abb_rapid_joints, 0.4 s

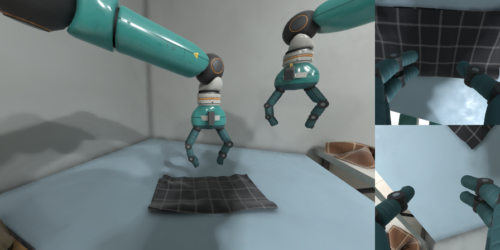R joints 115 82 -87 96 105 -87 -2, 515 -325 158, 0 -1 -100, 77 64 -1, 59, tips 0 -39 146, 12 38 147, -12 38 147. L joints 119 20 -92 67 -76 77 -24, 516 -92 55, 0 -1 -100, -7 -100 1, 49, tips 0 34 145, 12 -33 146, -12 -33 146. Torso joints 424. Base. Head -5 8. Camera 194 -8 197, 99 -9 -14, -9 -100 0
T_ROB_R: MoveAbsJ [114.9,82.3,-87.2,95.9,105.2,-87.4,-2.2], vmax, fine, tool0;
T_ROB_R: g_MoveTo 59.5;
T_ROB_R: Set_thumb [0.0,-38.9,145.6];
T_ROB_R: Set_index [11.5,37.6,146.7];
T_ROB_R: Set_middle [-11.5,37.6,146.9];
T_ROB_L: MoveAbsJ [119.0,19.9,-91.7,66.8,-75.6,76.7,-24.1], vmax, fine, tool0;
T_ROB_L: g_MoveTo 49.3;
T_ROB_L: Set_thumb [0.0,33.7,145.2];
T_ROB_L: Set_index [11.5,-32.8,146.5];
T_ROB_L: Set_middle [-11.5,-32.6,146.4];
Set_torso [424.0];
Set_base [0.0,0.0,0.0];
Set_head [-5.0,8.1];

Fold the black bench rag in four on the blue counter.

T_ROB_R: g_MoveTo 59.9;
T_ROB_R: Set_thumb [0.0,-39.6,145.5];
T_ROB_R: Set_index [11.5,38.0,146.7];
T_ROB_R: Set_middle [-11.5,38.0,146.9];
T_ROB_L: MoveAbsJ [114.9,18.1,-93.9,66.7,-78.6,72.7,-23.4], vmax, fine, tool0;
T_ROB_L: g_MoveTo 50.0;
T_ROB_L: Set_index [11.5,-33.1,146.5];
T_ROB_L: Set_middle [-11.5,-32.9,146.5];
Set_base [0.1,0.0,0.0];
